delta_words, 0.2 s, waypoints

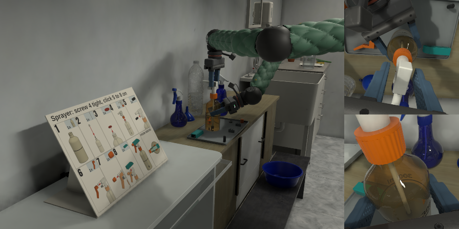R 193 438 1577, -93 37 -2, -2 0 100, 71. L 199 303 1580, 0 100 0, -61 0 -79, 36. Base. Camera 535, 0 28 96, 100 0 0

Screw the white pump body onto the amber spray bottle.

R down 1 tipaway 0 close 10 L left 1 up 2 ccw 1 B500500500
